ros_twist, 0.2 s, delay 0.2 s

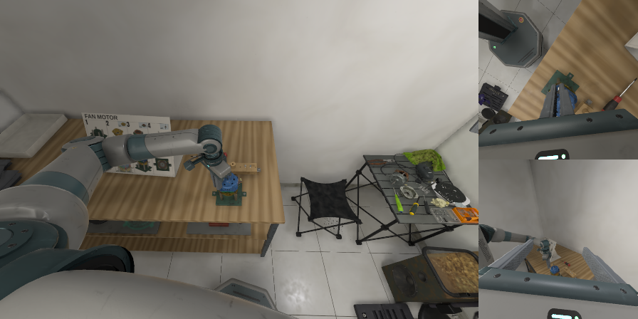R 442 -312 1435, 35 93 -7, 89 -36 -27, 128. L 484 215 994, 0 0 -100, 50 86 0, 8. Base. Head 16 51. Camera 128 20 1643, 61 18 -77, 28 -96 0

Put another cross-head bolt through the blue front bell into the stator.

right_twist: {linear: {x: 0.000, y: 0.000, z: 0.000}, angular: {x: 0.00, y: 0.00, z: 0.00}}
right_gripper: {position: 0.128}
left_twist: {linear: {x: -0.001, y: 0.001, z: -0.018}, angular: {x: 0.00, y: 0.00, z: 0.00}}
left_gripper: {position: 0.000}
cmd_vel: {linear: {x: 0.000, y: 0.000}, angular: {z: 0.00}}
head: {pan: 0.00, tilt: 0.00}
